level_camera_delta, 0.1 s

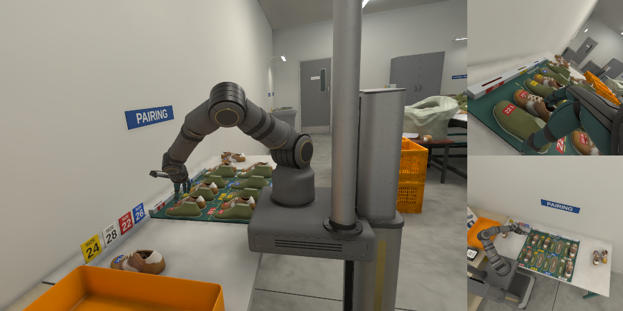R -243 369 882, -21 97 13, 27 -7 96, 75, tips 13 -5 105, 18 83 106, 4 83 106. Base. Camera 464, -2 24 97, 100 9 0

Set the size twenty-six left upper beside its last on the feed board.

R486472443499500500502t500499500i499501499m500501500 B500500500
